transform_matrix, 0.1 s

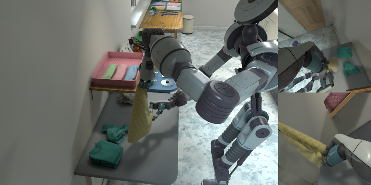R 561 165 955, 25 94 -23, 97 -25 2, 0, tips 22 45 154, 30 63 155, 6 64 155. L 606 255 1256, 23 -45 -86, 17 -85 49, 0, tips 21 -50 154, 30 -67 155, 6 -62 154. Base. Camera 456 1285 1892, 13 -82 -56, -99 -15 -1
right matrix: 0.040 0.968 0.249 0.561 0.223 -0.251 0.942 0.165 0.974 0.018 -0.226 0.955; gripper: 0.000; thumb: 0.022 0.045 0.154; index: 0.030 0.063 0.155; middle: 0.006 0.064 0.155
left matrix: 0.958 0.173 0.229 0.606 0.262 -0.852 -0.453 0.255 0.117 0.494 -0.861 1.256; gripper: 0.000; thumb: 0.021 -0.050 0.154; index: 0.030 -0.067 0.155; middle: 0.006 -0.062 0.154
base: 0.000 0.000 0.000

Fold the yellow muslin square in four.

right matrix: 0.067 0.966 0.249 0.553 0.342 -0.257 0.904 0.157 0.937 0.025 -0.348 0.974; thumb: 0.023 0.066 0.148; index: 0.029 0.051 0.151; middle: 0.006 0.057 0.152
left matrix: 0.965 0.154 0.210 0.602 0.237 -0.856 -0.460 0.279 0.109 0.494 -0.863 1.255; thumb: 0.023 -0.067 0.148; index: 0.029 -0.056 0.152; middle: 0.006 -0.058 0.152
